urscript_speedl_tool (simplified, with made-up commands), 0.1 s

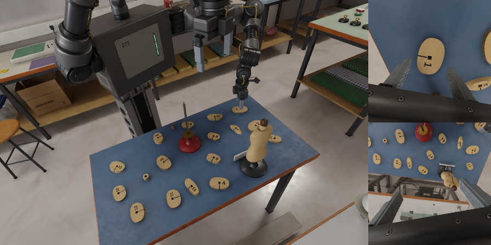R 58 276 526, 0 100 0, 71 0 70, 110. L 240 751 873, 0 100 0, -1 0 -100, 70. Base. Camera 809, -8 71 70, 99 11 0

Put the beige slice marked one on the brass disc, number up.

right: speedl(in_tool([0.000, 0.000, 0.000, 0.00, 0.00, 0.00]), a=5)
right: rq_move(0)
left: speedl(in_tool([0.002, 0.009, 0.092, 0.00, 0.00, 0.00]), a=5)
left: rq_move(93)
set_base([0.000, 0.000, 0.00])
